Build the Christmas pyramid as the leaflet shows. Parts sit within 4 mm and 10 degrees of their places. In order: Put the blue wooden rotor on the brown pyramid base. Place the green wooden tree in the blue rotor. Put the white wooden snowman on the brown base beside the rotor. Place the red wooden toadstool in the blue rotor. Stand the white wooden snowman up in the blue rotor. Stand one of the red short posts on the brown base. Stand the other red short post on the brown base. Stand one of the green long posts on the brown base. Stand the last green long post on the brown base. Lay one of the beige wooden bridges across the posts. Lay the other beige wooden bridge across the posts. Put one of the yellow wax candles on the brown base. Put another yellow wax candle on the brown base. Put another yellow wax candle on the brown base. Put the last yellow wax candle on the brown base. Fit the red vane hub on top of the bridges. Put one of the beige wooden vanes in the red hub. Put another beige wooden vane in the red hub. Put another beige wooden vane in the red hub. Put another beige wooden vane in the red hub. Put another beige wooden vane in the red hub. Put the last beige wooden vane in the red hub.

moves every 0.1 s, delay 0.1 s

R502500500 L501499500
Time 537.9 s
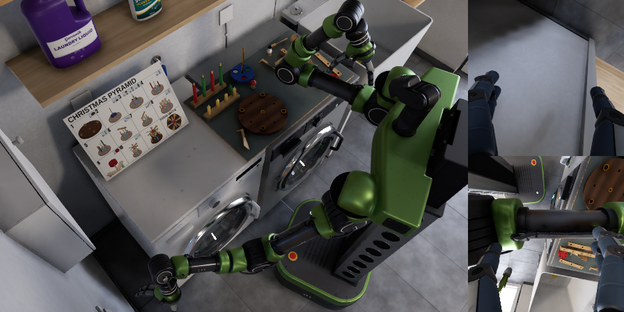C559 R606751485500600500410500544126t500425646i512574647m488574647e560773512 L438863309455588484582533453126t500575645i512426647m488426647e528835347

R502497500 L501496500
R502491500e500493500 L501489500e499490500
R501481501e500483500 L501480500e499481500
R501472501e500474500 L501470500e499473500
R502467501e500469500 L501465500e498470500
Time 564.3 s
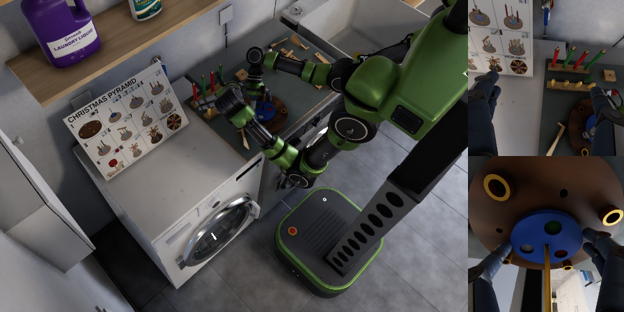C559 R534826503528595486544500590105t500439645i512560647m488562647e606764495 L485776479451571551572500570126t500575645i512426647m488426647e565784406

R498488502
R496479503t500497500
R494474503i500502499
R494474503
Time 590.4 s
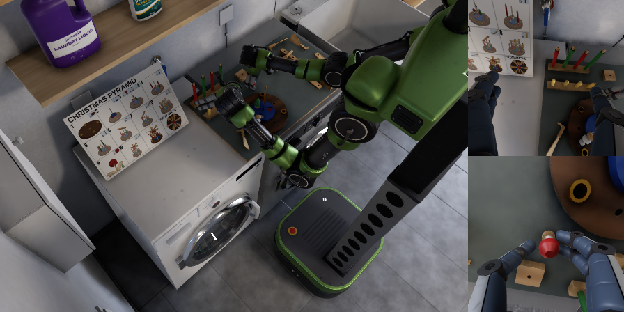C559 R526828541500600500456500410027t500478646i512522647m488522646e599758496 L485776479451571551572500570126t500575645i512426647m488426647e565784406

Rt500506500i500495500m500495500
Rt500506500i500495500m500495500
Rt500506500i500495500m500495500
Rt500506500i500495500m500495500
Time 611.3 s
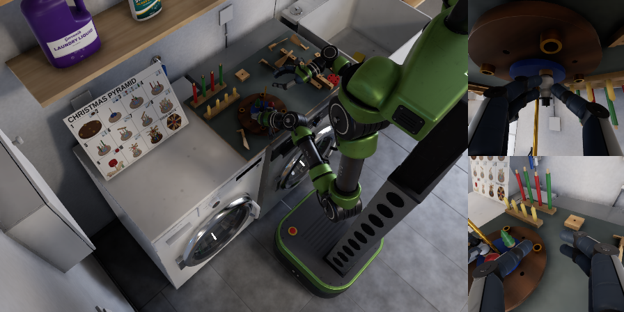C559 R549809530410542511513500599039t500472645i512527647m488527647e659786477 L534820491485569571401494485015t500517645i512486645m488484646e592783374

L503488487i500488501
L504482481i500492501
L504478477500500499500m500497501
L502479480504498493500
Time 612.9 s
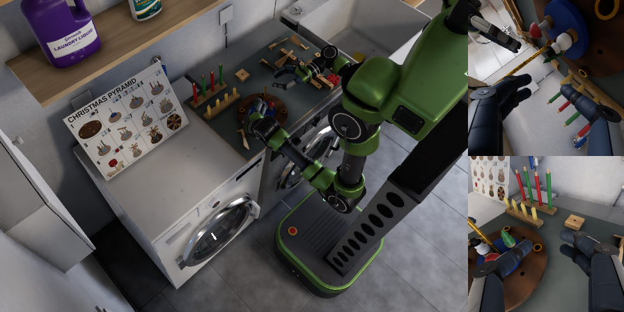C559 R549809530410542511513500599039t500472645i512527647m488527647e659786477 L523806490504532595440576477041t500530645i512471646m488471647e596784385

L482498516516483465500
L482498516516483466500
L482499517515483466500
L483499517516483466500
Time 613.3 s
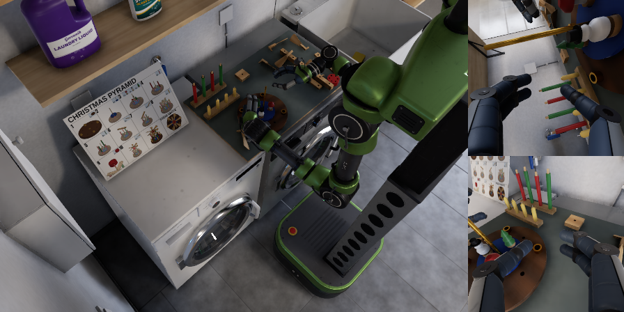C559 R549809530410542511513500599039t500472645i512527647m488527647e659786477 L517805495495514599475596486041t500530645i512471646m488471647e592785389

L483499518516482466500
L483500519516482466500
L482500520515482466500
L482501521516483465500
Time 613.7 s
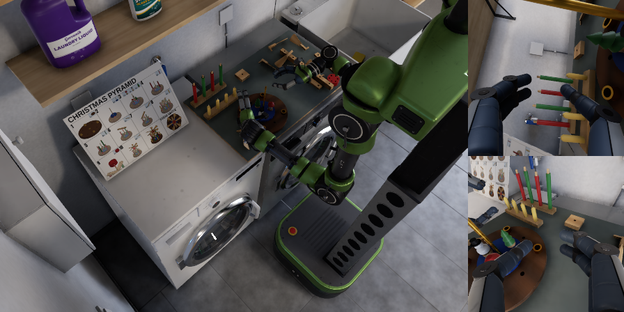C559 R549809530410542511513500599039t500472645i512527647m488527647e659786477 L511805501479501598512599502041t500530645i512471646m488471647e589785392

L482501521516483465500
L482502522516483465500
L482502523516484466500
L481502523517484466500
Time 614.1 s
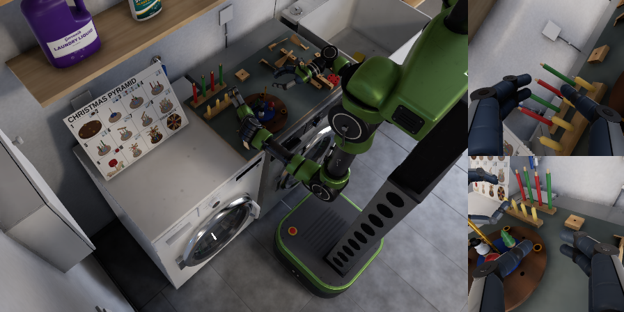C559 R549809530410542511513500599039t500472645i512527647m488527647e659786477 L504805508458495591547584526041t500530645i512471646m488471647e583786396

L481502523517485466500
L480503523517486465500
L480503524518487465500
L480503523518487464500
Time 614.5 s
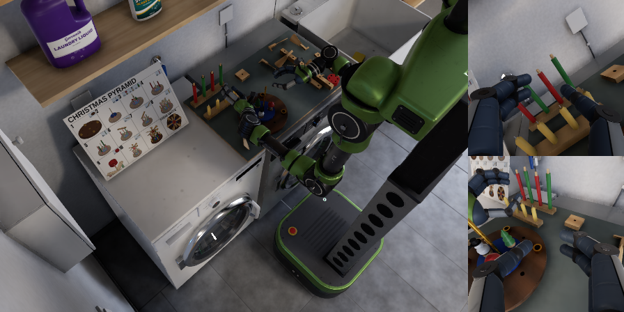C559 R549809530410542511513500599039t500472645i512527647m488527647e659786476 L499806514444496583565560546041t500530645i512471646m488471647e579786400

L480503522518488464500
L482502519517489465500
L484502517516491467500
L485501516512493476500
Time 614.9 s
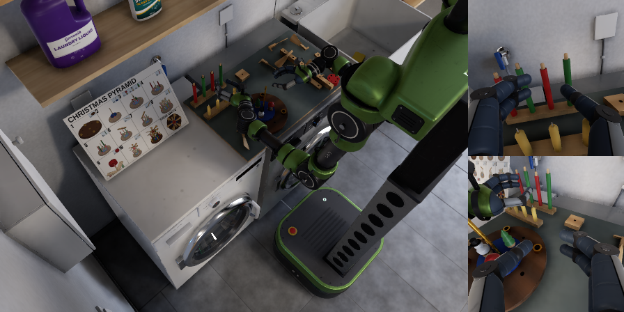C559 R549809530410542511513500599039t500472645i512527647m488527647e659786476 L492807521434504575574523564041t500530645i512471646m488471647e574785406

L486501515
L490501511503498494500
L494500506
hold
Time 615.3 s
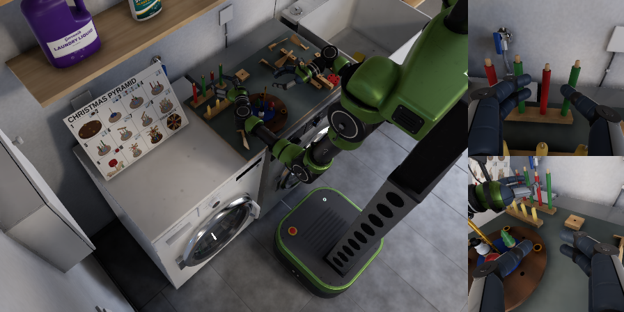C559 R549809530410542511513500599039t500472645i512527647m488527647e659786476 L487808526431510572572500569041t500530645i512471646m488471647e569784411

hold
hold
L498499503t500497500i500504500m500505499
L495500507t500496500m500505499
L492501511t500496500i500504500m500505500
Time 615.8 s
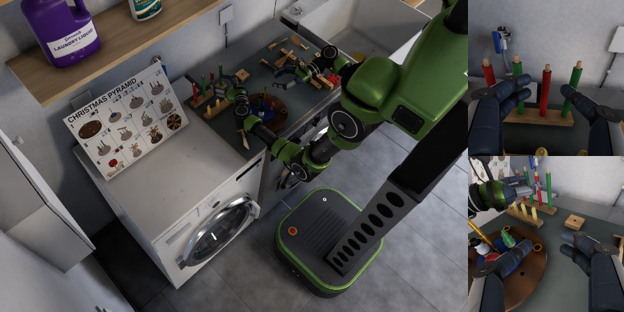C559 R549809530410542511513500599039t500472645i512527647m488527647e659786476 L487808527431510571572500570040t500529645i512472646m488472647e569784412

L489502513t500496500i500504500m500504500
L489501513t500496500i500504500m500504500
L491500510t500496500i500504500m500505500
L494500507t500496500i500504500m500504500
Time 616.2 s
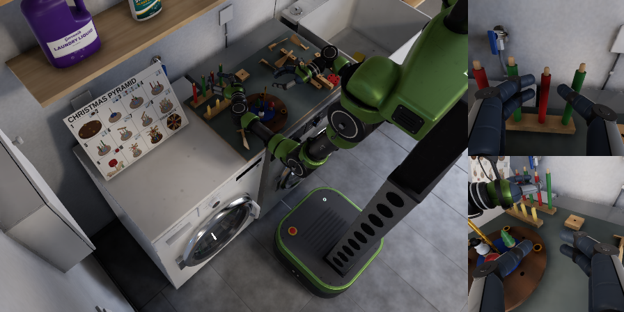C559 R549809530410542511513500599039t500472645i512527647m488527647e659786476 L483809531431510572572500569028t500524645i512477646m488478646e565782417

Lt500496500i500504500m500504500
Lt500496500i500504500m500504500
Lt500496500i500504500m500504500
L500499500t500496500i500504500m500504500
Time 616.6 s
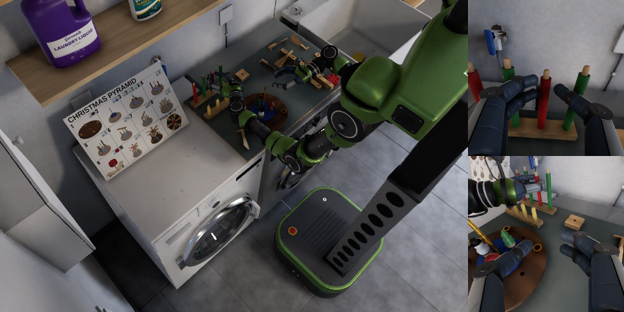C559 R549809530410542511513500599039t500472645i512527647m488527647e659786476 L482809532431510572572500569019t500519645i512482646m488483646e564781418

Lt500496500i500504500m500504500
Lt500496500i500504500m500504500
Lt500496500i500504500m500505500
Lt500501500i500504500m500499500
